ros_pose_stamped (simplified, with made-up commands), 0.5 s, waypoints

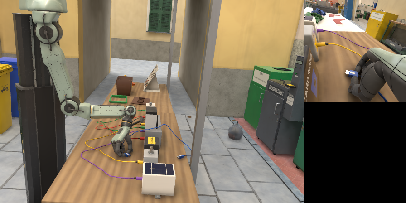R 436 261 -3, 41 4 -91, 13 -99 2, 3, tips 23 39 127, 24 72 130, 8 52 84, -14 48 74. Base. Camera 1423 -450 697, -71 64 -29, 65 76 7
pose: {position: {x: 0.4355, y: 0.2611, z: -0.0029}, orientation: {x: -0.976, y: -0.064, z: -0.209, w: 0.005}}
gripper: {position: 0.0033}
thumb: {thumb_x: 0.0229, thumb_y: 0.0392, thumb_z: 0.1274}
index: {index_x: 0.0245, index_y: 0.0715, index_z: 0.1299}
middle: {middle_x: 0.0084, middle_y: 0.0517, middle_z: 0.0838}
ring: {ring_x: -0.0135, ring_y: 0.0485, ring_z: 0.0744}
base: {forward: 0.0000, left: 0.0000, turn_left: 0.000}

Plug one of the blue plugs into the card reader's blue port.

pose: {position: {x: 0.4368, y: 0.2626, z: 0.0111}, orientation: {x: -0.976, y: -0.064, z: -0.209, w: 0.004}}
gripper: {position: 0.0003}
thumb: {thumb_x: 0.0249, thumb_y: 0.0551, thumb_z: 0.1207}
index: {index_x: 0.0272, index_y: 0.0565, index_z: 0.1221}
middle: {middle_x: 0.0084, middle_y: 0.0517, middle_z: 0.0798}
ring: {ring_x: -0.0135, ring_y: 0.0495, ring_z: 0.0714}
